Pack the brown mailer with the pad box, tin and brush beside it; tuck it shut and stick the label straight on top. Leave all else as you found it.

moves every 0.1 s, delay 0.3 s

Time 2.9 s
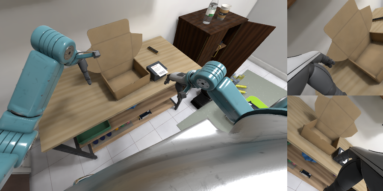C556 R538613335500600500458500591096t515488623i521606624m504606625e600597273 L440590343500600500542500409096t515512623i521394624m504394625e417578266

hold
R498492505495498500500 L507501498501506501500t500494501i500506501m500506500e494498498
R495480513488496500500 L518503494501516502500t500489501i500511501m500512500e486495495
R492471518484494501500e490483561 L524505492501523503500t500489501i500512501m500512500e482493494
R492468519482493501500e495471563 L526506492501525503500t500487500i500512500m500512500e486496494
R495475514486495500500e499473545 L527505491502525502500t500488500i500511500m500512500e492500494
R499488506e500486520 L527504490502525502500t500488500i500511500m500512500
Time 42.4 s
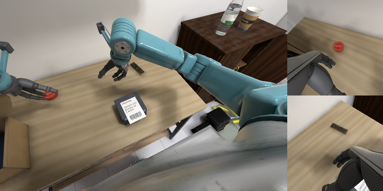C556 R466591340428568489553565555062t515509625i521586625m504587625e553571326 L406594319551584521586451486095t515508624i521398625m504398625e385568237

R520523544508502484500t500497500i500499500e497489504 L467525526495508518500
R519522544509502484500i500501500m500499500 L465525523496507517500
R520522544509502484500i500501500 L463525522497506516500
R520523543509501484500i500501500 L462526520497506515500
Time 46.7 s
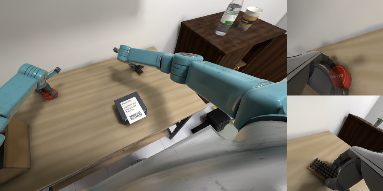C556 R493629393484597521580500561028t516523625i521565626m504568626e538567325 L373629342500600500595500468062t515491625i521413625m504414625e405567262

R500479492500487500500t501514497 L517476497498512501500
R500482489499481499500 L525477494498517501500
R500486486499476499500 L533480490498521501500
R500488483500473500500e539493505 L537481486498524501500
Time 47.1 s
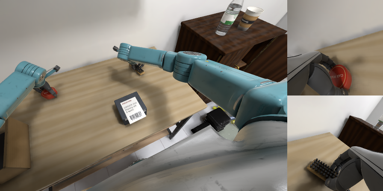C556 R493626392483597520578500563027t515523624i521564625m504567625e542566326 L374626342500600500594500466062t515491625i521414625m504414625e402566260

R501489481500472501500 L540481482499526501500
R501488481499473501500 L540480480500526500500
R501489480499473500500 L539480478500526500500
R500489480500472500500 L539480477500526500500e484492478
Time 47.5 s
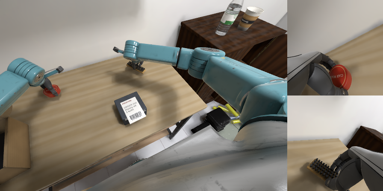C556 R492619387479597514556500583027t515524624i521564625m504567626e557565329 L385616339497600497582501443062t515491625i521414625m504414625e393565252

R500489480500472501500 L539480475500526499500e485490479
R500489481500474501500 L538479474501526499500e486491480
R500493488500484501500 L538479475501527499500e488491483
R500497496 L538479476500527499500
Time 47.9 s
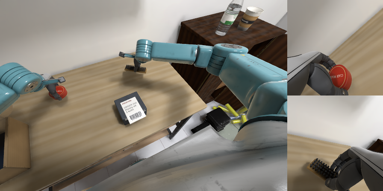C556 R492614377475597503513500599027t515524624i521564625m504567626e571562329 L404607329495600499550502414062t515491625i521414625m504414625e386564242

L538479476500526499500
L536481478500524499500
R500500500500500500500 L523488487500516499500
L508496496
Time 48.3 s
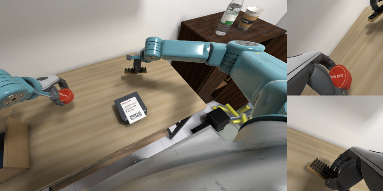C556 R492610372474597497488500599027t515524624i521564625m504567626e579559328 L420598318495600502514503401062t515491625i521414625m504414625e381559235

hold
L500500501499500499500
hold
hold
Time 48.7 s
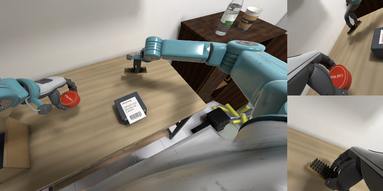C556 R492610372474596497488500599027t515524624i521564625m504567626e579559328 L430593312497600504490503401062t515491625i521414625m504414625e379557233

B500501500
B499505500
Rm501494497 B498512500
B497521500
